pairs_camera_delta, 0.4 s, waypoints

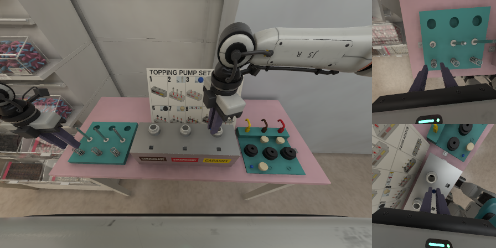R 94 15 435, 1 62 79, 31 74 -59, 13. L -463 84 494, 0 61 79, 100 -4 4, 40. Base. Head 0 52. Camera 515, 0 -61 -79

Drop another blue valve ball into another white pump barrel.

R: position x=-84 y=-13 z=+24 rotation rx=+0.5 ry=-0.4 rz=+0.2 grip=-4 | L: position x=+0 y=+0 z=+0 rotation rx=+0.0 ry=+0.1 rz=-0.1 | head pan=+0.1 tilt=+0.0
